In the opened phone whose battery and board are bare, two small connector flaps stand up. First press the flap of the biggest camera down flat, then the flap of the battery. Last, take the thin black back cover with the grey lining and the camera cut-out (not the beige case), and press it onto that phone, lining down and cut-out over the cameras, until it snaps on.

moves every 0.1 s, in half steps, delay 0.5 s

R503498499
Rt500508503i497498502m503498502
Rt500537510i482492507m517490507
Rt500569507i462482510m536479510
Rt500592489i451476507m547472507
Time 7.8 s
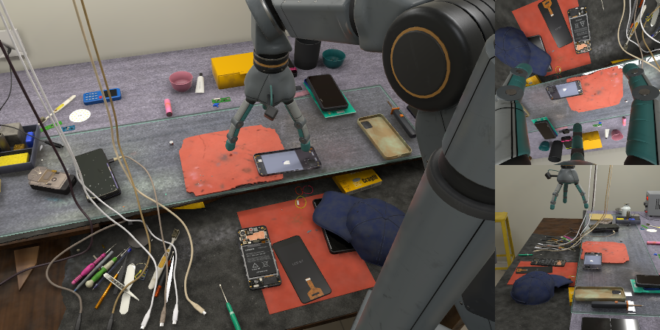C546 R511639407500600500414500551142t500418647i571541647m429541647e551555343

Rt500580476i455477502m543474502
Rt500548478i472486499m527484499
Rt500519488i494497500m506497500
Rt500505496i498499499m502499499
Rt500498500i496496492m505497492
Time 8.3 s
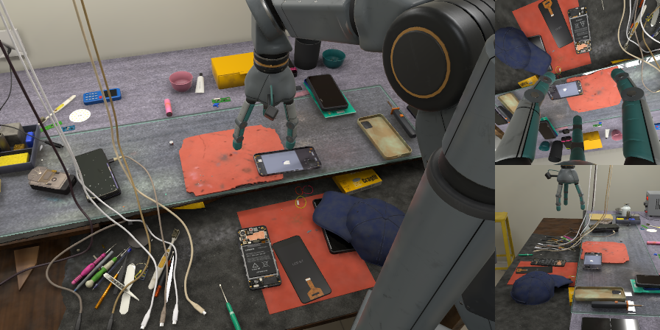C546 R511639407500600500414500551084t500466657i549531655m450529655e551556343

Rt500482510i495493473m510494474
Rt500471515i499495459m503499459
Rt500476511i505500464m496503463
Ri505504475m494506475
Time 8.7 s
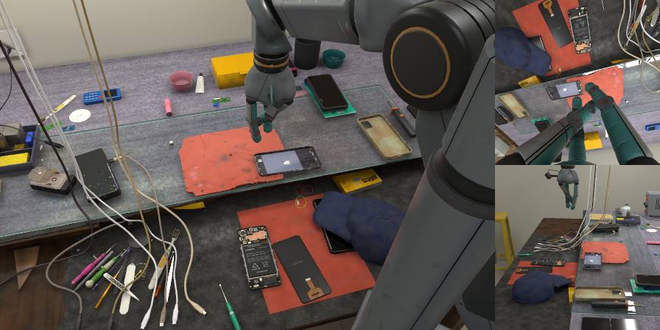C546 R511639407500600500414500551032t500529634i517514656m481510656e551556343

Rt500490504i502503490m499503487
Rt500496501i503502497m497502495
Ri501501497
R499506497500506500500
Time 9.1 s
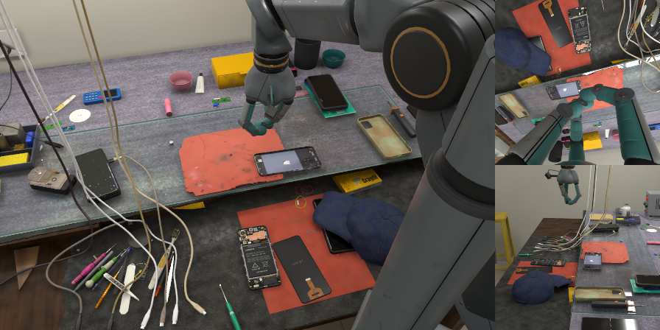C546 R511639407500600500414500551014t500518639i513505628m487504629e551555343

R496520494500514500500
R491542487500528500500
R485566481500542500500
R479590474500558500500
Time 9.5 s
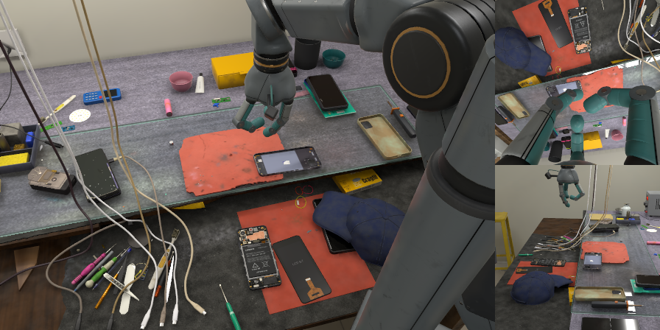C546 R511639407500600500414500551009t500501647i516509611m484509609e551555343

R476610471502570501500
R474620467502578501500
R472626466502582501500
R474630470501584503500
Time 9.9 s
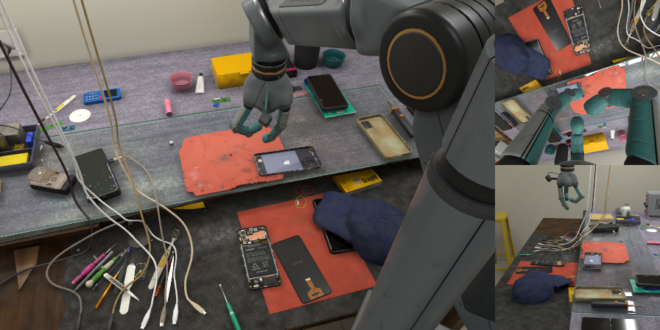C546 R510643406500600500420500560009t500500647i516510608m483509608e550556343

R479634474501582503500
R485630480501576503500
R490620484500568500500
R494596488500554500500
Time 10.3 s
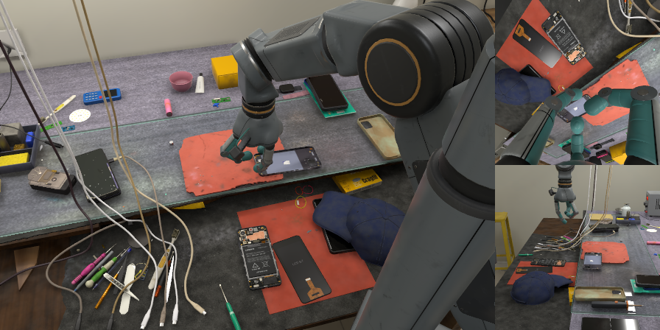C546 R505661402501600500449500586009t500500647i516510608m483509608e546559345

R496570494502538501500
R499542497502524501500
R499520497
hold
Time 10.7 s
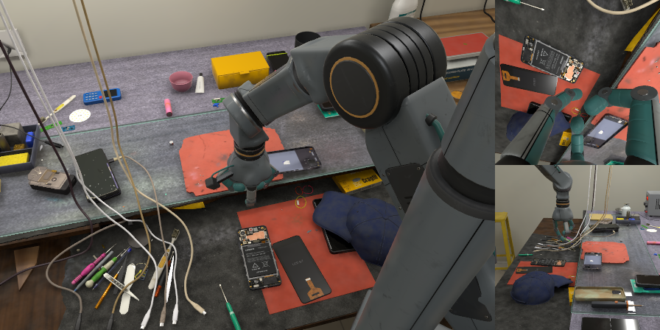C546 R502684398500600500492500600009t500500647i516510608m483509608e539567350

hold
R503498499
hold
hold
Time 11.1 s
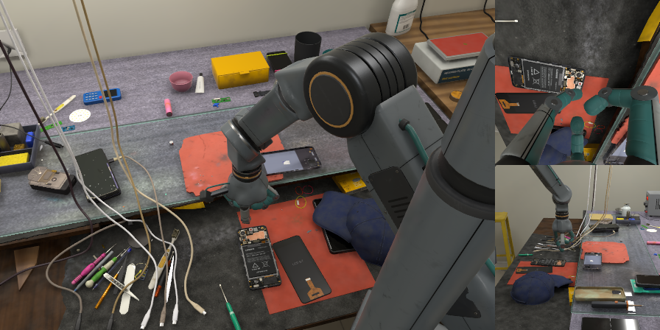C546 R501695397501600500514500599009t500500647i516510608m483509608e534574354

hold
hold
hold
R503496499
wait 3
R501514498499500502500
R500530500
R500544500
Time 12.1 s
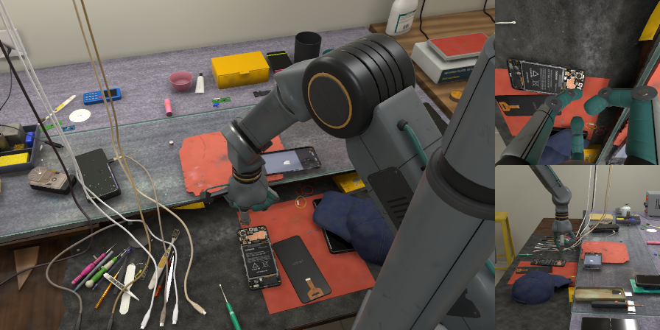C546 R501696396500600500515500599009t500500647i516510608m483509608e534575354

R502544501
R504538500
R509528500
R509522500
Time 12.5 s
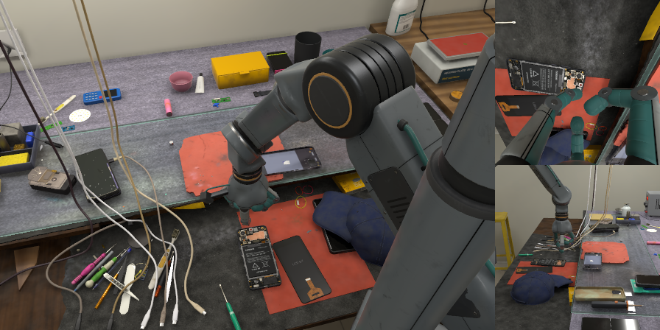C546 R501697396500600500515500599009t500500647i516510608m483509608e534575355

R507518499
R504520500
R504518500
R504514500
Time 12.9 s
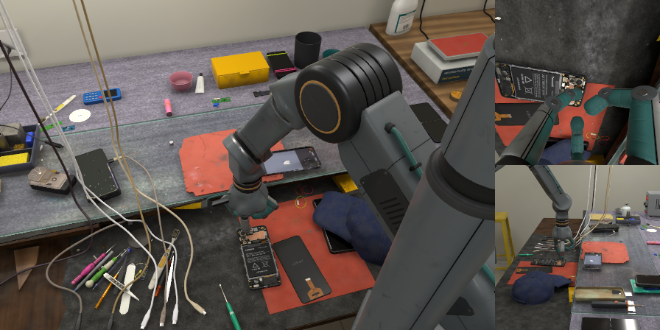C546 R501703397500600500515500599009t500500647i516510608m483509608e532579357

R504510502
R504492502t500496502
R505472498t500494503
R520460485t500494503
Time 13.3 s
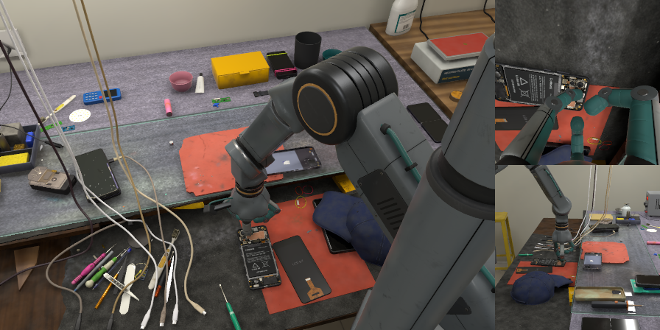C546 R502707397500600500515500599010t500501646i516510608m483509608e531581359

R535456473t500498501
R546468464t500501500
R545482466
R532492475
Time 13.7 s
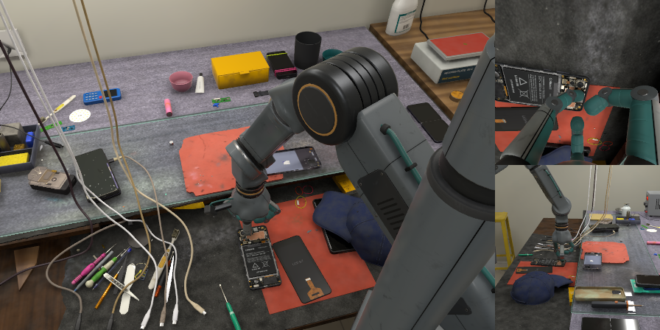C546 R502707397500600500515500599011t500502645i516510608m483509608e532582359

hold
hold
hold
hold
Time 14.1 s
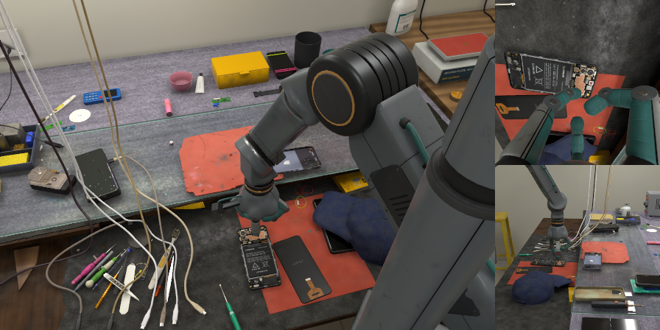C546 R508701393499600500515500599010t500499647i516510608m483509608e535575356

R502510501
R502520501
R500526504
R499524506
R498522508
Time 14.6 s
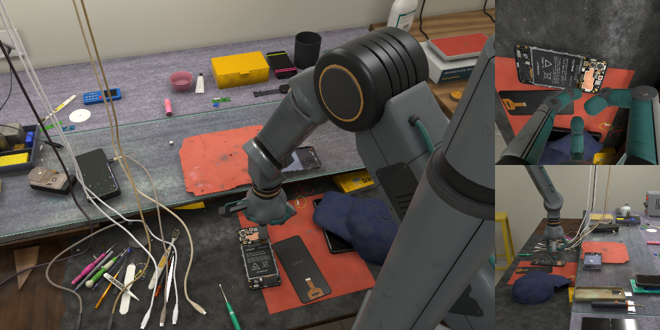C546 R510701390500600500515500599009t500500647i516510608m483509608e537573355

R499520506
R501522503
R501520503
hold
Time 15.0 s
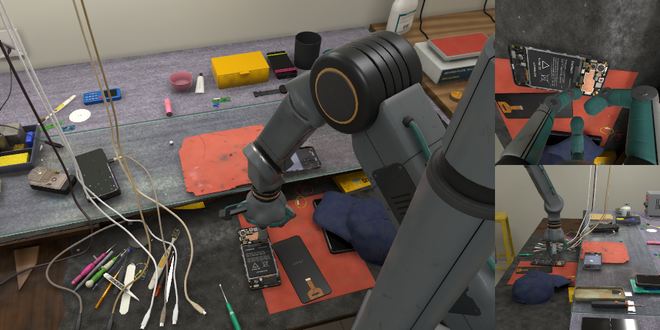C546 R510704391500600500515500599009t500500647i516510608m483509608e536574356

R501510503
R501498503
R503486504t500497502
R502474501t500496503
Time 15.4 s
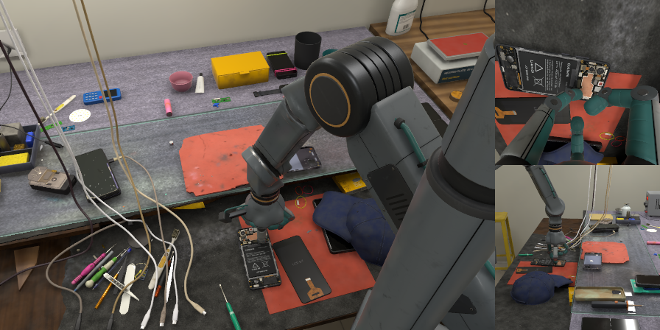C546 R510707392500600500515500599010t500501646i516510608m483509608e535578358

R503468499
R501474498t500500501
R503486499t500501499
Rt500502499
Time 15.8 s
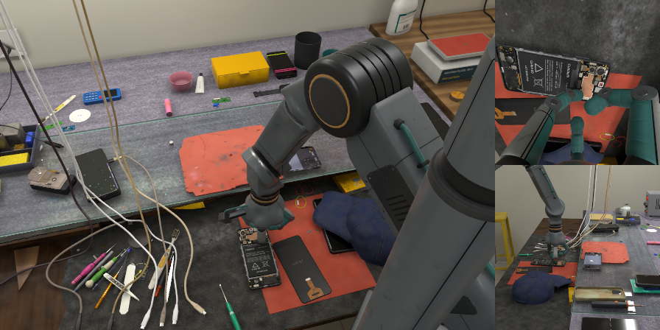C546 R510707392500600500515500599010t500502646i516510608m483509608e535578358

Rt500501499
hold
hold
R499482506500498500500
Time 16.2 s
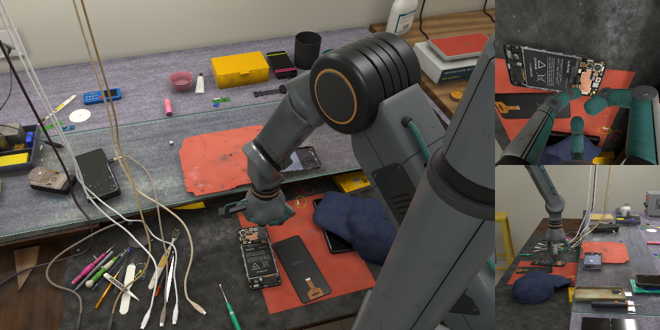C546 R510703392500600500515500599010t500499648i516510608m483509608e536575357

R499464515502496501500
R500434529504494500500
R502412543506490501500
R500398564509486500500
R500400589511482501500
R499420613515476501500
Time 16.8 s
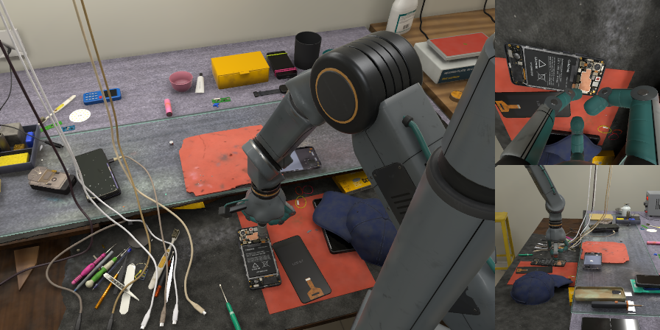C546 R510703392500600500515500599009t500500647i516510608m483509608e536575356

R498446632518472500500
R499468646520468501500
R498480648520468501500
R499486640520470501500
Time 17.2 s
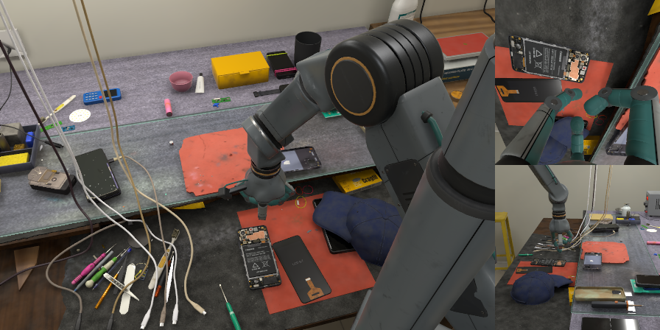C546 R510692398499600502511498599009t500500647i516510608m483509608e541569353

R499488622517472502500
R500492593515478501500
R500494564511486501500
R501496536508492502500
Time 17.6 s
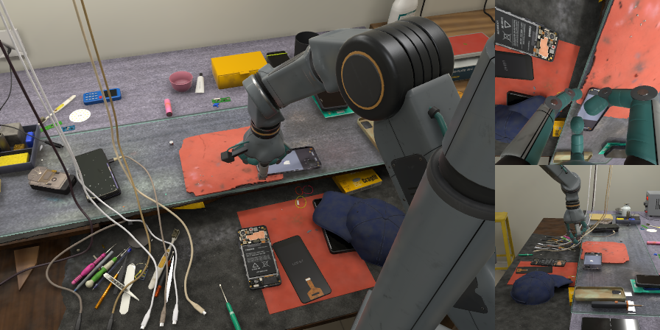C546 R509679420498599512495488599009t500500647i516510608m483509608e543571358

hold
hold
hold
hold
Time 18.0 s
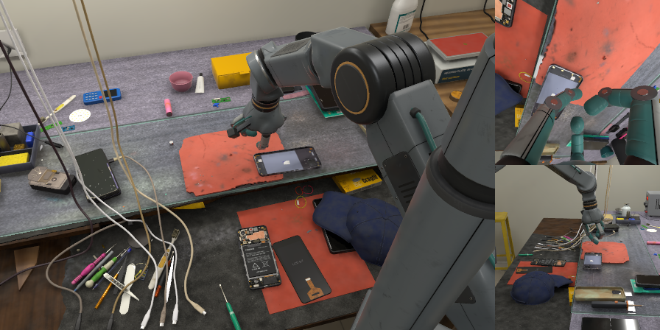C546 R509677441495598520479479596009t500500647i516510608m483509608e544581366

Rt500496501i501500504m499501504
Rt500476507i509505521m492505521
Rt500451508i529517537m471517537
Rt500433501i544525534m457525534
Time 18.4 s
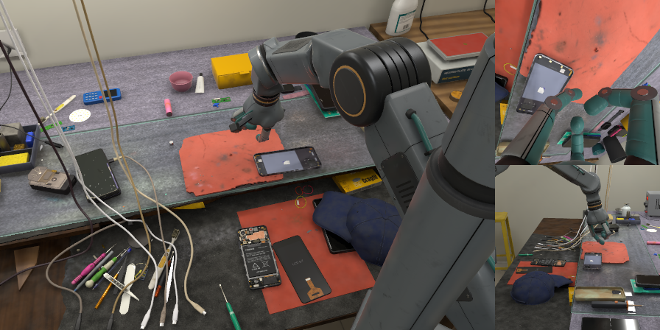C546 R508677446494597523476476594009t500500647i516510608m483509608e545583368

Rt500441494i546527518m454527518
hold
Rt500483495i515509499m485509499
Rt500494497m495503499
hold
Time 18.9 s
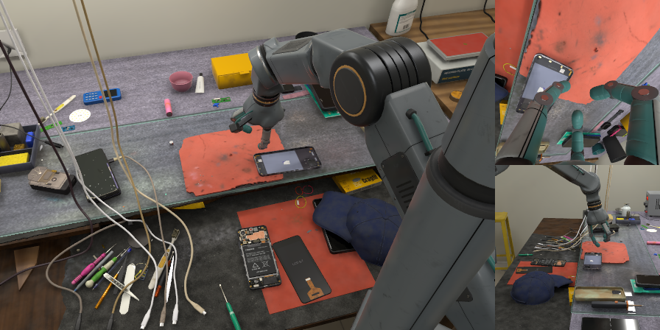C546 R508677446493597523476476594054t500467655i531518637m468518637e545583368

R502504496t500511499i490494500m510494500
R503518493t500514500
R504530491i491494500m509494500
R504538491501500498500t500508500i492495499m509495499
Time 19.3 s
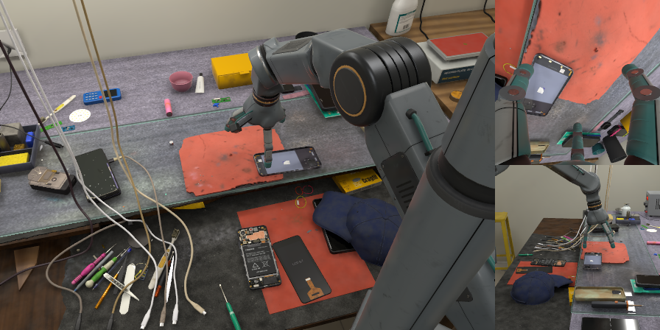C546 R508677446493597523476476594142t500419648i570541647m429541647e545583368

R503536495t500505500i497498500m503498500
R501530498t500504500i497498500m503498500
R504522495t500497500i496498500m504498500
R511514487t500505501i484491500m517491500
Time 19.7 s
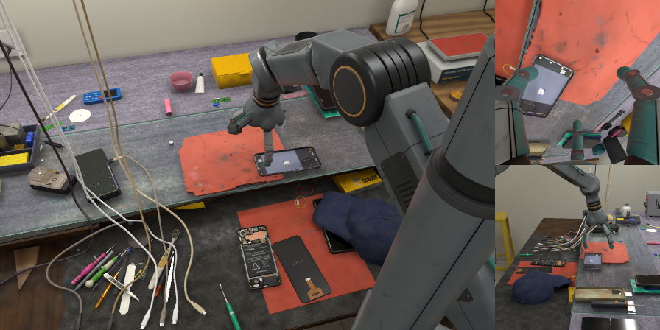C546 R509679446493597523476476594126t500430647i562536647m438536647e545583368

R518508476t500501500i499500500m501500500
R524502469t500512500i488493500m512493500
R528500465t500499499i507504499m493504499
R533498465
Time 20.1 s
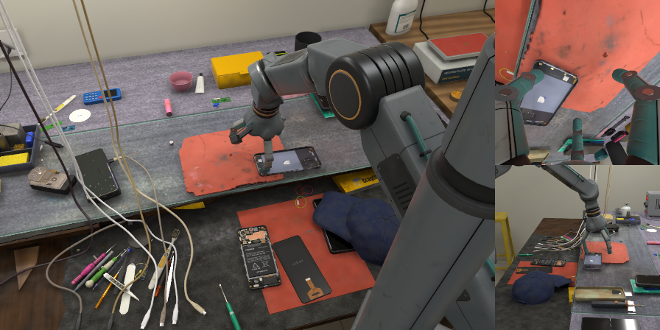C546 R509685445494597523476476594114t500436647i557533647m443533647e544585369

R536496466
R539498470m496502500
R542498473
R544498477
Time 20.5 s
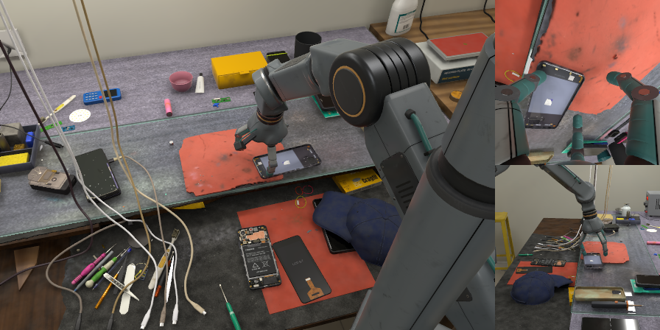C546 R511687442494597524476476594101t500439647i550529647m451529647e545583368

R541492480
R534486485
R522474491
R510462498
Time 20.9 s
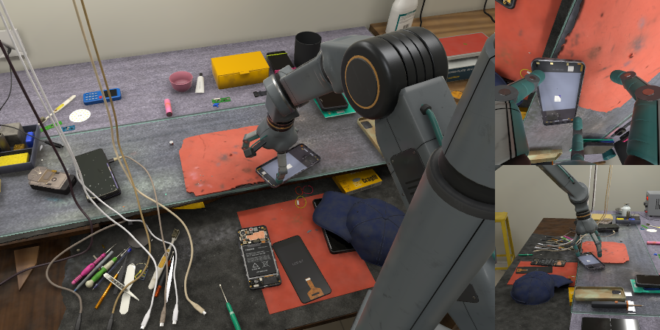C546 R517687436494597524476476594109t500437647i554532646m446531646e547578365

R502462501
hold
hold
hold
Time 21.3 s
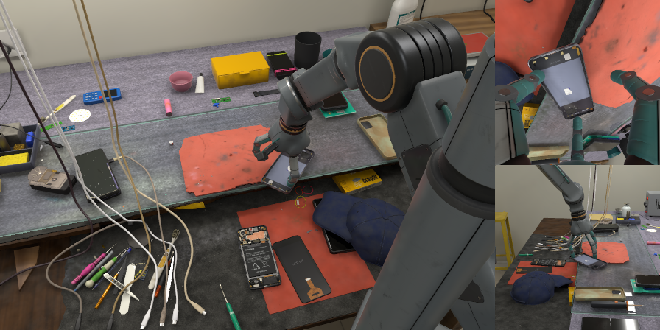C546 R523685433494597524476476594110t500437647i555532646m446531647e551574364

hold
R503492493505506509500t500509500i494496500m505497500
R506488487510514516500t500515500i489493500m510494500
R506486478516524526500i489493501m510494500
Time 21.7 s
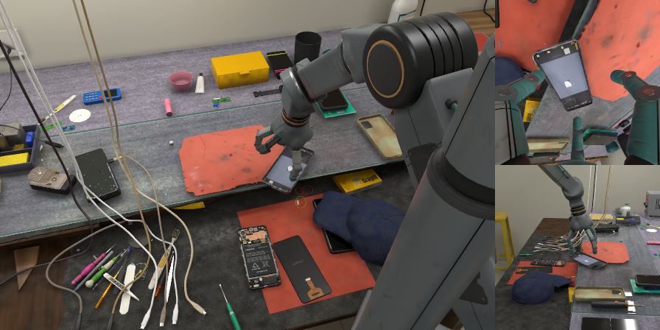C546 R524681433494597523476476594110t500437647i555532646m446531647e552571362

R506484469523530531500t500507500i489494501m510494500
R505486462526536533500i489494500m510494500
R506486456529538532500t500501500i490494500m510494500
R504492451533540529500t500506500i490494500m510494500
R502496445537540524500t500511500i490494500m511494500
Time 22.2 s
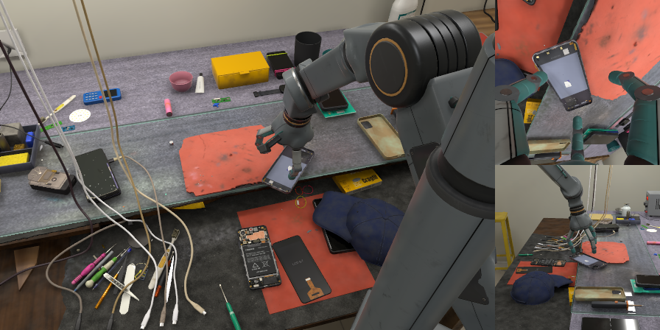C546 R524680433492597525478474594104t500441647i552530646m448530647e553569361

R500502440541540515500t500512500i490495500m511494500
R499510437545538508500t500512500i495497500m505497500
R499518437550532497500t500510500i496498500m504497500
R498524439553526488500t500506498i491495497m509495497
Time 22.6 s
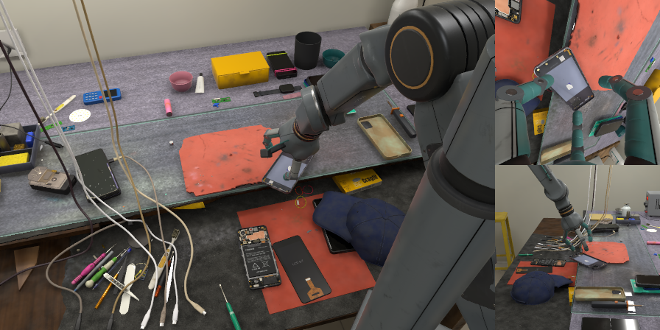C546 R524678428481589541503459591075t500451647i537521647m461522647e556562354

R497528445552518479500t500504500i499499500m502499500
R496532454553512472500t500506498i492495497m508496497
R496536462553506468500t500501501i503502501m497502501
R494540471552502465500
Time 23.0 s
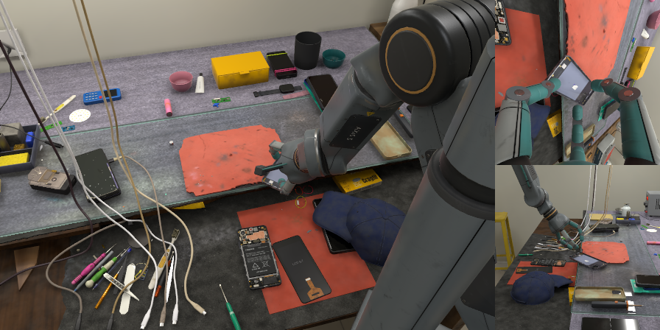C546 R524678419483575564528442576050t500464647i527516647m473516647e551560349

R495542478550500462500
R494542484547498463500
R496538489540498468500
R498532495532498475500
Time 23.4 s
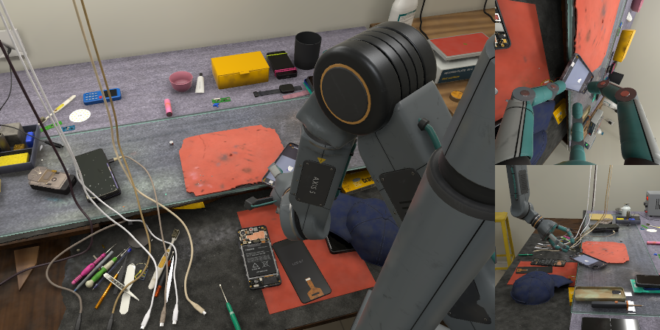C546 R524682411498555584530420553037t500472646i522513646m478513646e533570349

R499520497
hold
hold
hold
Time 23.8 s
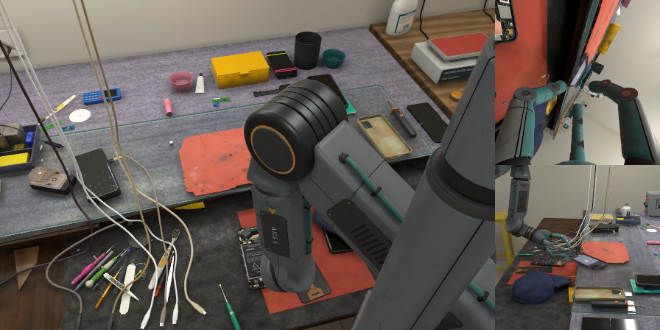C546 R523688407508529595513405528041t500471647i524514646m475514646e515591350

hold
R503498512
R505498527
R505498540
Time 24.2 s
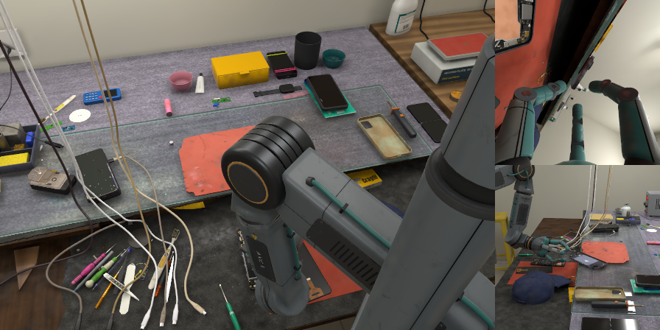C546 R523691406509515598502401515041t500471647i525514646m475515646e508604351

R507498546
R506498543
R507498537t500505500i496498500m504498500
R504500524
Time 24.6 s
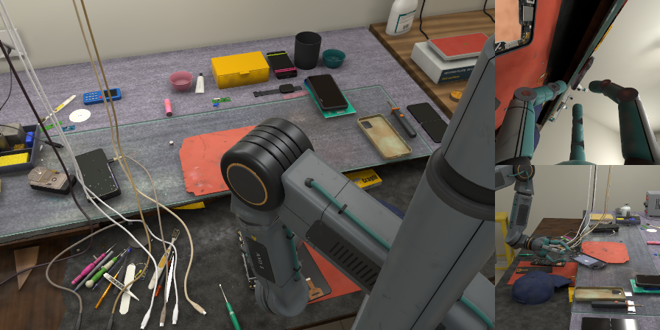C546 R523692407509514599502401514041t500471647i525514646m475515646e509605352

R502500514t500505500i496498500m504498500
R502502505t500505500i496497500m504498500
R501502503t500505500m504498500
R501502503t500505500i496497500m504498500
